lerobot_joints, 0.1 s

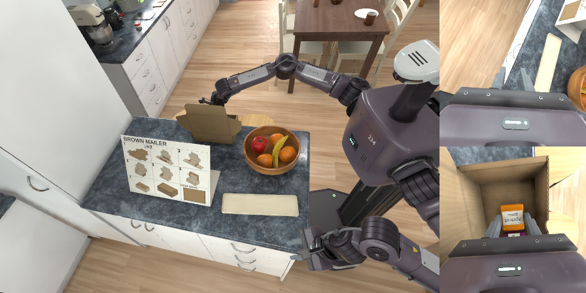R joints 107 39 -124 53 -63 13 -52, 684 -422 959, 30 -11 -95, -34 -94 1, 49. L joints 130 85 -106 125 -76 6 -43, 474 303 1082, 49 -21 -85, 0 -97 24, 30. Torso joints 706. Base. Camera 625 472 1885, 3 -62 -79, -99 11 -13
{"right_j1.pos": 106.7, "right_j2.pos": 38.5, "right_j3.pos": -123.8, "right_j4.pos": 53.2, "right_j5.pos": -63.0, "right_j6.pos": 13.0, "right_j7.pos": -52.0, "right_grip.pos": 45, "left_j1.pos": 130.1, "left_j2.pos": 84.7, "left_j3.pos": -106.4, "left_j4.pos": 124.7, "left_j5.pos": -76.2, "left_j6.pos": 6.0, "left_j7.pos": -43.4, "left_grip.pos": 28, "t1.pos": 706.5, "forward.pos": 0.0, "left.pos": 0.0, "turn_left.pos": 0.0}

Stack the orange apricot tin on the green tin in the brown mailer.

{"right_j1.pos": 105.3, "right_j2.pos": 38.3, "right_j3.pos": -124.7, "right_j4.pos": 53.2, "right_j5.pos": -60.4, "right_j6.pos": 13.0, "right_j7.pos": -50.7, "right_grip.pos": 58, "left_j1.pos": 130.1, "left_j2.pos": 84.7, "left_j3.pos": -106.4, "left_j4.pos": 124.7, "left_j5.pos": -76.3, "left_j6.pos": 6.1, "left_j7.pos": -43.4, "left_grip.pos": 28, "t1.pos": 706.5, "forward.pos": 0.0, "left.pos": 0.0, "turn_left.pos": 0.0}
